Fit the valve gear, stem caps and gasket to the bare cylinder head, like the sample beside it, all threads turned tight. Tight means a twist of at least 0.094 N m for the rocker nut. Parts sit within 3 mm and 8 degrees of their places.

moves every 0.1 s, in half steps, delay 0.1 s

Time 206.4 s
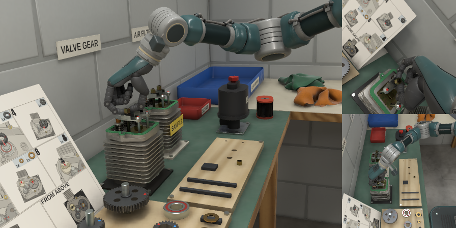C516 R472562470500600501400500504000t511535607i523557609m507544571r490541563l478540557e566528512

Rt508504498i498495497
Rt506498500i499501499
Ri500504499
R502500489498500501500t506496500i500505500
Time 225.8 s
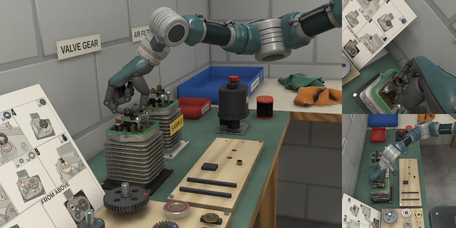C516 R472562469500600500400500504005t511532607i518559608m506545565r490542557l478541552e566528511

hold
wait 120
R499500488t506504498i500497498m500500501l500500501
R500498490t506501499i500501499m500499504r500500503l501499503
R499498488501498502500t505497500i499506500m500498508r500499504l500499503
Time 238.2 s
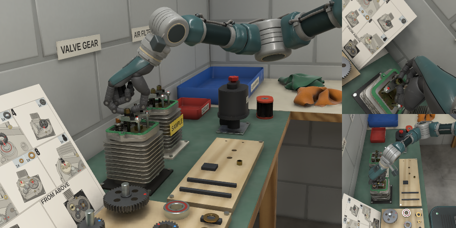C516 R472562469500600500400500504005t511532607i518559608m506545565r490542557l478541552e566528511

R497496485t505495501i499507500m500499507r500498507l501498505
Rt506495501m500500505l500499504
Rt508496500r500500504l500499504
Rt509498498m500500502r500500502l500500502
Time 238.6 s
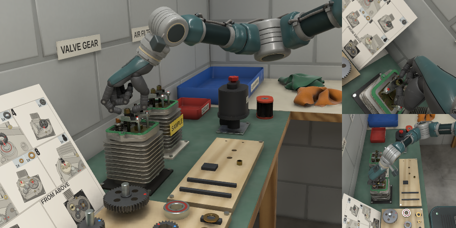C516 R472562469500600501400500503012t511528608i517566608m506543573r490540564l479539557e566528511

Rt510499498
Rt510500498
Rt501501500
Rt497502500
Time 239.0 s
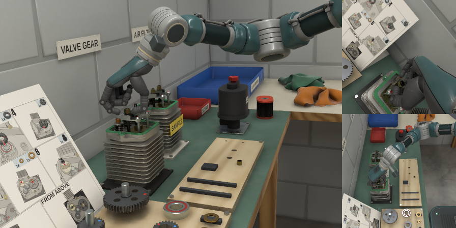C516 R472562467499600500400499503014t520525606i517567608m506543574r490540566l479539559e565528511

hold
hold
hold
R500496490512500499500
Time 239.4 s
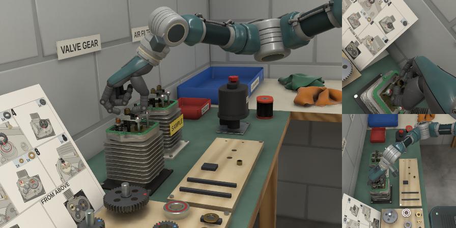C516 R472562468499600500400499503013t518527606i517567608m506543574r490540566l479539559e566528511

R500492483526502499500
R500494476533502499500
R502500474536500499500
R501504477538500498500
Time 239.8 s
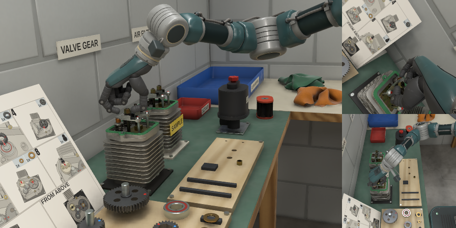C516 R472561466500599515400500504013t518527606i517567608m506543574r490540566l479539559e561526508

R502506479538500498500e464484469
R500512483530500498500e469486473
R501518487522500500500
R501520494514500500500
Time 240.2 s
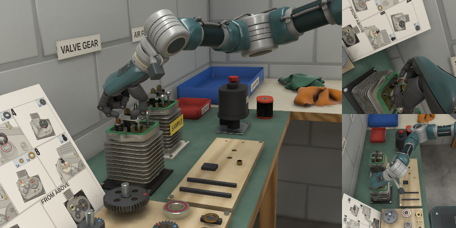C516 R472562463501592539400500504013t518527606i517567608m506543574r490540566l479539559e554524502

R502518496510500500500
R502512499
hold
hold
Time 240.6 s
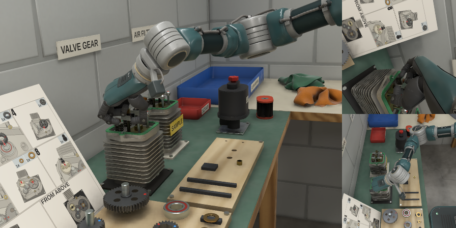C516 R472566463501589546400499504013t518527606i517567608m506543574r490540566l479539559e553525500

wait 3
R503500500
R504500502
R505498504
R504498502
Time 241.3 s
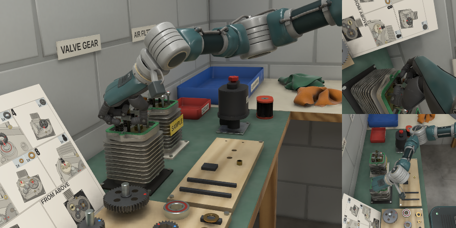C516 R472566463501589545400499504013t518527606i517567608m506543574r490540566l479539559e553525501

R502500503
hold
hold
hold
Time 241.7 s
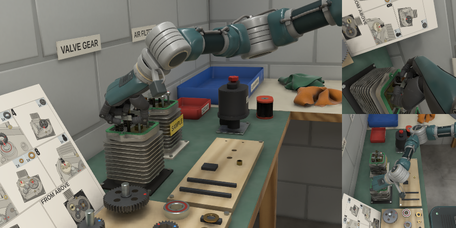C516 R472566465501589545400499504013t518527606i517567608m506543574r490540566l479539559e554525501

hold
hold
R501490494497500500500
R499482491493500500500t499500501
